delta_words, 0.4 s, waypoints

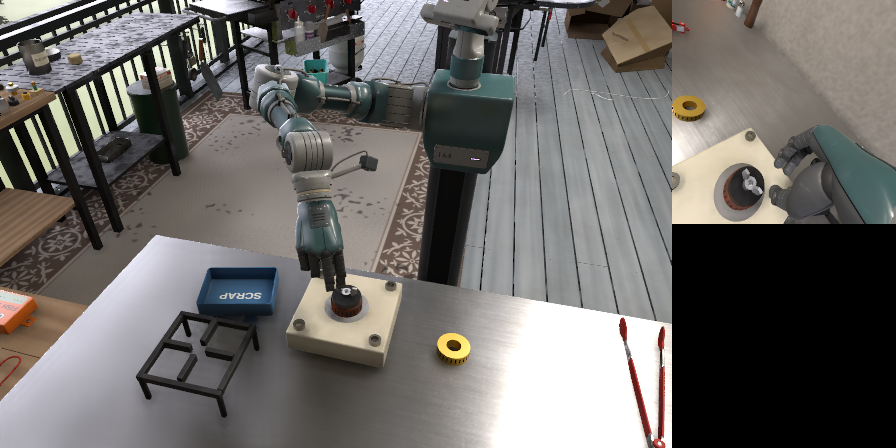R -24 599 653, 5 100 -4, 12 -5 -99, 20, tips 15 29 124, 24 64 125, 6 64 126, -10 40 66, -22 39 60. Base. Camera 736, -2 60 80, 100 3 0

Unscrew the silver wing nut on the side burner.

R right 18 down 13 away 6 tipaway 2 ccw 8 tipleft 2 open 1t500500500i500500500m500500500r500500500l500500500 B500500500
